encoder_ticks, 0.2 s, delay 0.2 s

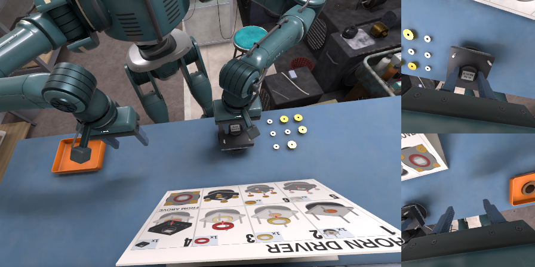R joints 104 47 -92 109 -79 95 -97, 426 -189 164, 0 -1 -100, -36 -93 1, 68. L joints 81 26 -79 92 83 -97 45, 477 85 81, -1 0 -100, -35 -94 0, 41. Torso joints 378. Base. Camera 705 -56 587, -45 8 -89, 41 90 -13
3226,2585,1000,3292,1147,3125,947,68,2975,2343,1145,3097,2990,940,2556,41,378,0,0,2048

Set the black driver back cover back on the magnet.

3226,2584,1000,3291,1147,3125,946,68,2971,2343,1143,3097,2986,944,2553,25,378,0,0,2048
